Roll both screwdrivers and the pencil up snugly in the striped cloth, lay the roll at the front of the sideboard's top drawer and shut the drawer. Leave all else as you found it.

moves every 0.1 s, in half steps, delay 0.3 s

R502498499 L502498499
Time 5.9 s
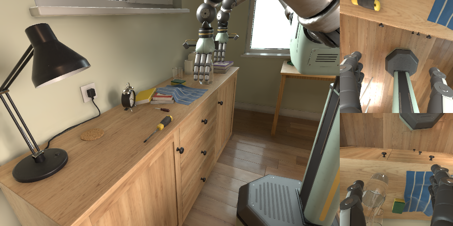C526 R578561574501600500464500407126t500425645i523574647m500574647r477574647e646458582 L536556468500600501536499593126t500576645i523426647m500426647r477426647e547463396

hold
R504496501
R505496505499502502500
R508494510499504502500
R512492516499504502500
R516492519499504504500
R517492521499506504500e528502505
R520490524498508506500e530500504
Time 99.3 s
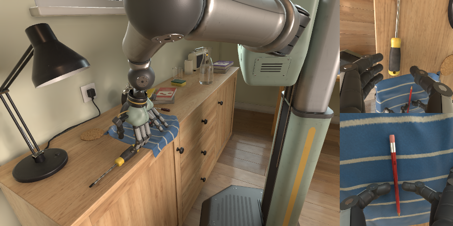C526 R468612449506600497587493451018t500481629i523599632m500517631r477602629e506507503 L460592393469595508419469549053t500536645i523466646m500466647r477466646e501496322

hold
R503498503
hold
Ri500503498
Ri500505496
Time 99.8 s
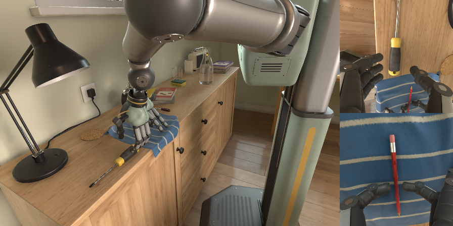C526 R468612449506600497587493451018t500481629i523598633m500517631r477602629e506507503 L460592393469595508419469549053t500536645i523466646m500466647r477466646e501496322

Ri500504496
R503486503t500498500i500503497m500503500
R505448505t500494500i500502498m500506500
R508422510500504500500i500503498m500507500
R514436518500514500500t500495500m500505500
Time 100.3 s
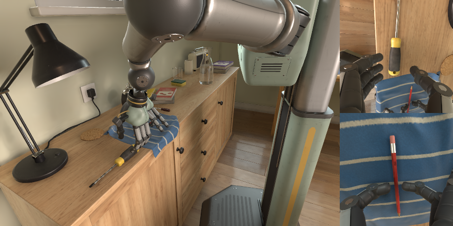C526 R468612449506600497587493451018t500481629i523601631m500517631r477602629e506507503 L460592393469595508419469549053t500536645i523466646m500466647r477466646e501496322

R515462527500524500500
R514480531498530499500
R514490531498534499500i500501499
R518496532500536500500
R518496534500536500500
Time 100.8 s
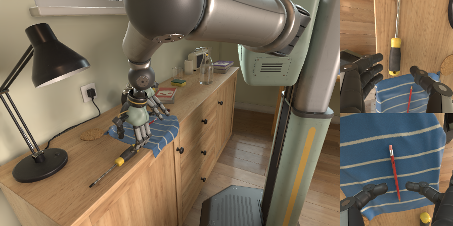C526 R470598452506600496581493442031t500475629i523602630m500524631r477602629e508499511 L460592393469595508419469549053t500536645i523466646m500466647r477466646e501496322

R518494534500534500500e514496541
R518496534500534500500e515486537
R518496534500534500500e515484535
R518496534498534499500e517492538
R517496536498534499500
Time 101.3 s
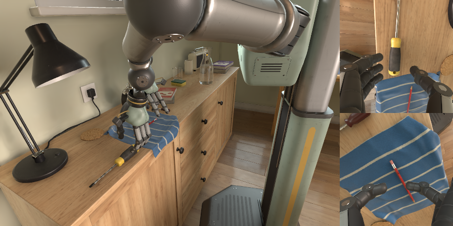C526 R474597461504600494558493419032t500474629i523602629m500524631r477602629e511500523 L460592393469595508419469549053t500536645i523466646m500466647r477466646e501496322

R517496536500536500500
R518496534500536500500
R518496534500534500500
R518496534500534500500
R518496534500534500500
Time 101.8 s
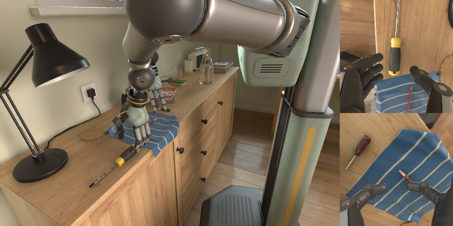C526 R478596470501600493528493404032t500474629i523603629m500524631r477602629e516499534 L460592393469595508419469549053t500536645i523466646m500466647r477466646e501497322

R518496534498534499500
R518496534498534501500
R518496534500534500500
R518496534500534500500e520492524
R518496534500534500500e522482525
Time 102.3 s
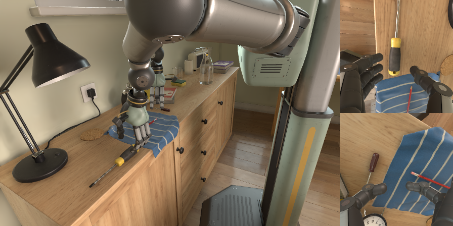C526 R482595479498600492496492400032t500474629i523603629m500524631r477602629e521500544 L460592393469595508419469549053t500536645i523466646m500466647r477466646e501497322

R518494534500534500500e523480523
R516494533500536500500e522490525
R515496529500530500500
R510498517500516500500
hold
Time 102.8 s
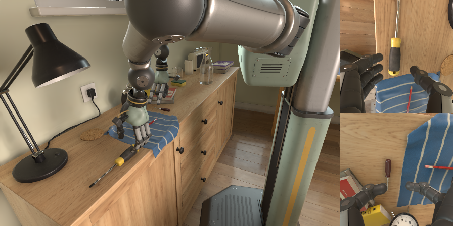C526 R486594488495600493464492407032t500474629i523603629m500524631r477602629e528498551 L460592393469595508419469549053t500536645i523466646m500466647r477466646e501497322

hold
hold
hold
R502528499500496500500 L492518498496500493500
R504556499502490501500 L482536497492498485500
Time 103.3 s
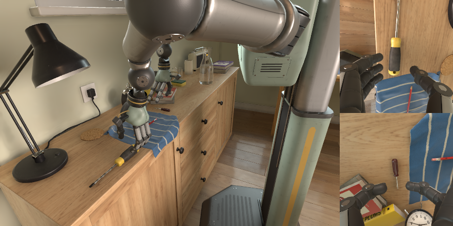C526 R488594492495600494451492413032t500474629i523603629m500524631r477602629e531498555 L460592393469595508419469549053t500536645i523466646m500466647r477466646e501496322

R504568499502488501500 L482540497493498488500
R502562499502490501500 L488532499496500493500
R504546499502494501500 L499524498
R504530499e492512492 L502518499
R504524499 L504518499
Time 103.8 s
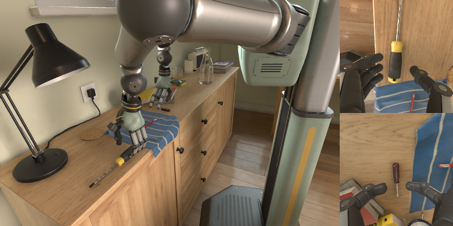C526 R488604492495600494456493410032t500474629i523603629m500524631r477602629e529504553 L457599393476597504416477550053t500536645i523466646m500466647r477466646e497498327

R500522500 L502518501
R501514502 L501510502
R500508500
hold
Rt500499503 L500500500
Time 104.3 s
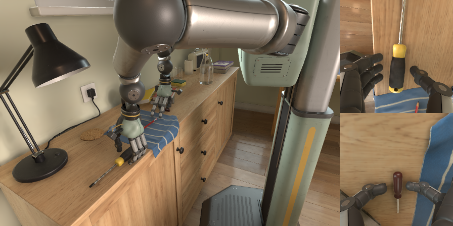C526 R489613492495600495459494409032t500475627i523603629m500524631r477602629e527508551 L457605392477597503416479550053t500536645i523466646m500466647r477466646e495501328

R500506500t500500503m500498500 Lt500498499i500501500m500502499r500501500
R500502500t500504502m500495500 Lt500494499i500505500m500506499r500504500
R500500500t500507502m500491500 Lt500495500
R501500498t500510502m500489500 Lt500495500i500505500m500505500r500504500
Rt500509501m500495500 Lt500496500i500505500m500504500r500504500
R502500499m500495500 Lt500495500i500505500m500504500r500504500
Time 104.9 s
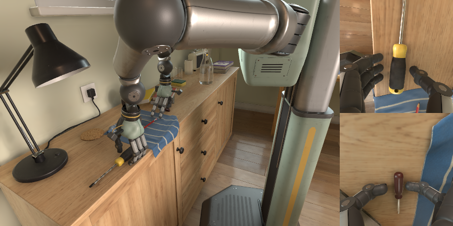C526 R489613492495600496459494409029t500476627i523603629m500522631r477602629e527508551 L457605392478597503416479550049t500534645i523467646m500468646r477467646e495501329

Rt500497500i500499501m500496498r500499501 Lt500495500i500505500m500504500r500504500
Rt500498499i500494505m500491495r500497503 Lt500495500i500504500m500504500r500504500
Rt500501497m500487492r500494505 Lt500495500i500504500m500504500r500504500
Ri500494505m500490494r500494505 Lt500495500i500504500m500504500r500504500
Rt500507497i500494505m500490496r500494505 Lt500495500i500504500m500504500r500504500
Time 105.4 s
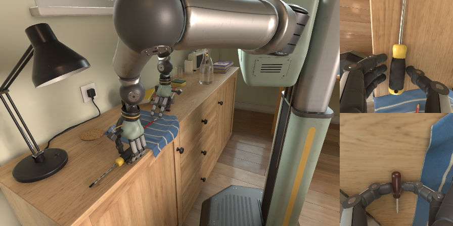C526 R488613492495600495459494409012t500484628i523602629m500514631r477602629e527508551 L457606392477597503416479550036t500528645i523475646m500475646r477473646e495501329

Ri500494505m500492497r500494505 Lt500501500i500504500m500499500r500501500
Rt500507498i500493505m500490496r500493505 Li500504500r500499500
Rm500489495r500493504 Li500504500
Rt500507497r500493504 Li500501500
Ri500494504m500489495r500493504 Lt500494499i500501500m500502500r500503500
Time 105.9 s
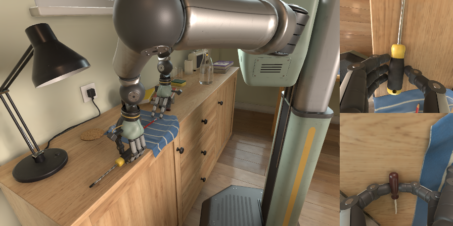C526 R488613491495600495459493409010t500483627i523595636m500510629r477595636e527508551 L457605392477597503416479550029t500524645i523480646m500478647r477477646e495501328

Lt500490497i500503499m500505499r500505499
Rt500508497i500494504r500493504 L501498502t500493498i500502499m500503499r500503499
L501500502t500493498i500503498m500503499r500504499
Ri500496503r500493504 L501500502t500493498i500504498
Rt500507497m500490496r500493504 Lt500492498m500504499r500505499
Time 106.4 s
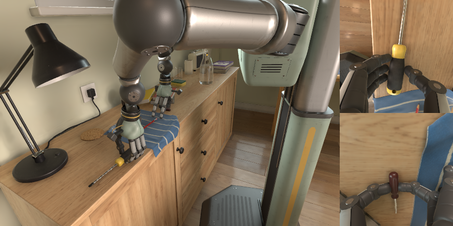C526 R488613491495600494459492409009t500482628i523591638m500510629r477590639e527508552 L457606392477597503416479550029t500524645i523482647m500477646r477477646e495501329

Rt500506497i500497502m500491496 Li500505499
Ri500498501r500493504 Lt500491497
Rm500492496 Lr500505499
R503500503t500505498m500493497r500493504 L502494501m500505499
R503492503t500504498i500501500m500494497 L502486501t500491497r500506499
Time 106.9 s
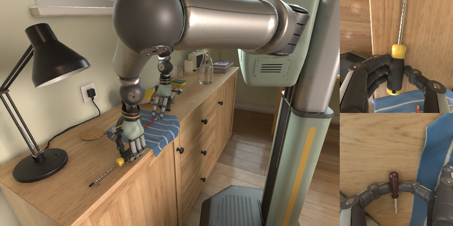C526 R488612491494600494459492409009t500483629i523590639m500510630r477587640e528508552 L456606392477597503416479550027t500523645i523482646m500478646r477477646e495501329

R503478503 L499472502
R502464501i500504497m500494497r500498501 L502460501t500490497i500506498
R502450499t500504498r500501499 L504446501e506470500
R504438499i500501499m500495498r500503498 L502438501498500499500t500489496m500506498r500507498
R504448501i500499500r500504498 L501448502
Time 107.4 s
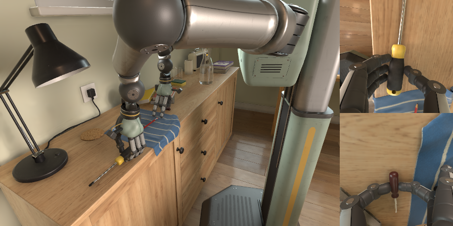C526 R489610492495600494459493409010t500482629i523588641m500510631r477582643e528507552 L456603393477597503416479550027t500523644i523482646m500478646r477477646e495500328

R502474501 L502474501t500488496i500507498
Ri500498501r500503498
R500500500r500503498
Rt500503499i500499500r500503498
Ri500501499m500495498r500503498
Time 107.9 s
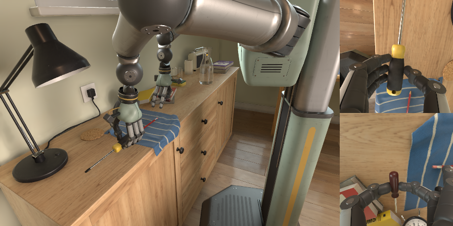C526 R489599491495600495459493409010t500482629i523589639m500510631r477585642e529500553 L457591393478597503416479550027t500522644i523482646m500478646r477477646e498494327

R499496496i500503498r500503498
R476490465m500496498r500503498
R452482433500498500500i500503499e448488432
R448484426500492500500i500502499r500502499e446488423
R457488437500484500500r500502499
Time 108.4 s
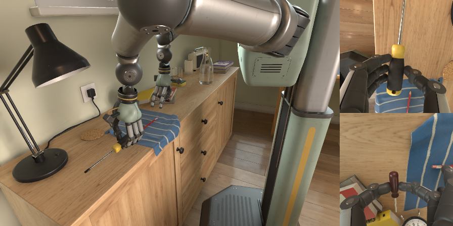C526 R488599491495600495459493409011t500482630i523589639m500510631r477589639e529500553 L456591393478597502416480550027t500522644i523482646m500478646r477477646e498494327

R475494456500474500500i500501499r500502499
R483498472499466502500
R485500479499464502500r500501499
R485502477500462500500i500501499
R486504475500462500500
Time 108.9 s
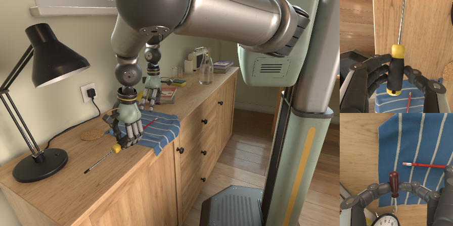C526 R477596474497600495470494405011t500482630i523592638m500510631r477592637e517498536 L456591392478597503416480550027t500522644i523482646m500478646r477477646e497494327

R486504475500464500500 L502498501
R485502477500464500500
R485502477500462500500e487490463
R485502477500462500500
R485502477500462500500
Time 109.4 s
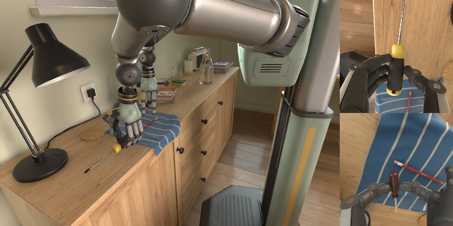C526 R472597468499600494504494400011t500482630i523593636m500510631r477593636e513498529 L456591392478597502416480550027t500522644i523482646m500478646r477477646e498494327

R485502477500464500500
R485504477500464500500
R484502475499462502500
R486502475499462502500
R485502477500464500500
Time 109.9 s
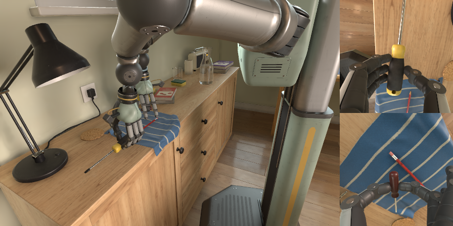C526 R468598461502600494539494408011t500482630i523593636m500510631r477593636e510496519 L456591392478597502416480550027t500522644i523482646m500478646r477477646e498494327

R485502477500464500500
R485502477500462500500
R487504478500462500500
R489506478500464500500
R490512483500466500500
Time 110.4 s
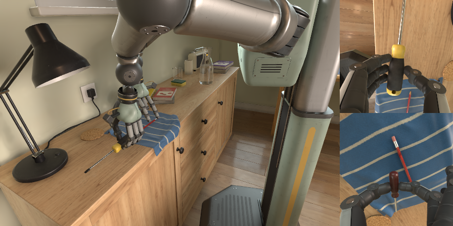C526 R463599454504600495569493428011t500482630i523593636m500510631r477593636e508495507 L456591392478597502416480550027t500522644i523482646m500478646r477477646e497494327

R491530487500476500500
R494546492500490500500
R499548498
R502538501499500502500
R504520501 Lt500489497r500508498
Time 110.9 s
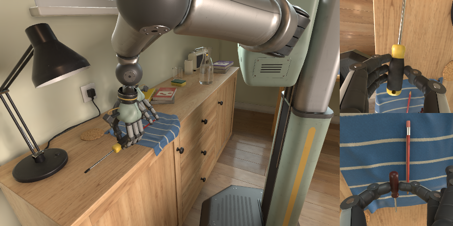C526 R459603449506600497588493453011t500482630i523593636m500510631r477593636e506497496 L456591392478597502416480550027t500522644i523482646m500478646r477477646e497494327

Re500500492
hold
hold
Rt500502499m500497498
Rt500501500m500499500
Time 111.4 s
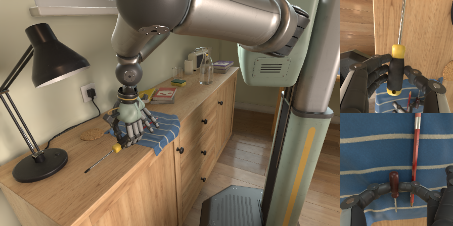C526 R458612448506600497588493454011t500482630i523593636m500510631r477593636e506503494 L456591393478597502416480550027t500523645i523483646m500478646r477478646e497494327

Rt500499500m500501500
hold
Rt500499500
Rt500498500m500501500
Rt500496500m500503500
Rt500494499i500503498m500508499r500503498
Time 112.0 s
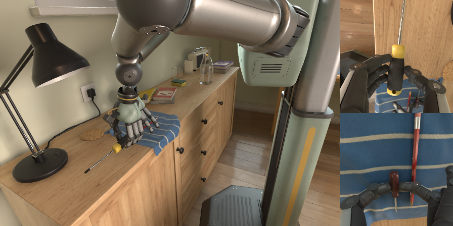C526 R458612448506600497588493454013t500481630i523593636m500512632r477593636e506502494 L456591392478597502416480550027t500523645i523483646m500478646r477478646e497494327

Rt500496499i500506496m500508499r500506496
Rt500499499i500507495r500507495
Rt500501500i500506495r500506495
Rm500501500
hold
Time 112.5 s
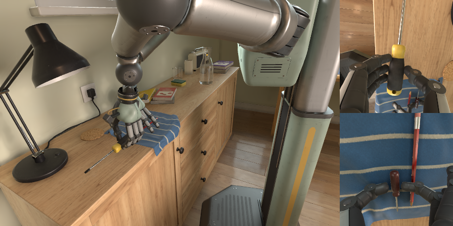C526 R458612448506600497588493454023t500477629i523596634m500517631r477596635e506502494 L456591392478597502416480550027t500523645i523483646m500478646r477478646e497494327

Rt500501500r500502499
Ri500501499
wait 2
R504470501
R504442501
R503428503
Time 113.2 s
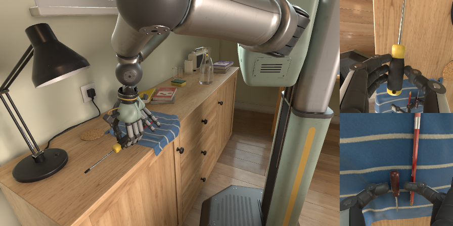C526 R458612448506600497588493454025t500478629i523602629m500520631r477603629e506502494 L456591392478597503416480550027t500523645i523483646m500478646r477478646e497494327

R504436501
R502460501
hold
R504498501
hold
